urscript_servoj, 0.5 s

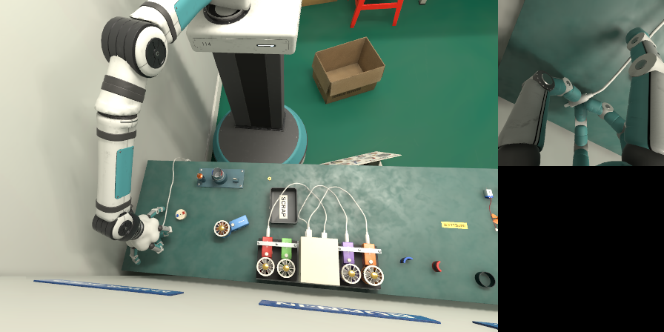R joints 14 73 57 0 48 -95, 729 -171 828, 2 0 -100, 17 99 0, 8, tips 0 -14 133, 90 -29 145, 8 10 132, -6 8 133, -90 -29 145. Torso joints 783. Base. Camera 775 255 1681, -36 -18 -92, -16 98 -13
servoj([0.2523, 1.2821, 0.9921, 0.0037, 0.8463, -1.6546])
rq_move(242)
set_thumb([0.000, -0.014, 0.133])
set_index([0.090, -0.029, 0.145])
set_middle([0.008, 0.010, 0.132])
set_ring([-0.006, 0.008, 0.133])
set_little([-0.090, -0.029, 0.145])
set_torso([0.783])
set_base([0.000, 0.000, 0.0000])

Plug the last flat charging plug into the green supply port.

servoj([0.2481, 1.3848, 0.8569, -0.0009, 0.8932, -1.6471])
rq_move(255)
set_thumb([0.000, -0.012, 0.131])
set_index([0.093, -0.030, 0.144])
set_middle([0.006, 0.008, 0.130])
set_ring([-0.004, 0.005, 0.130])
set_little([-0.092, -0.030, 0.143])
set_base([0.000, 0.000, 0.0004])
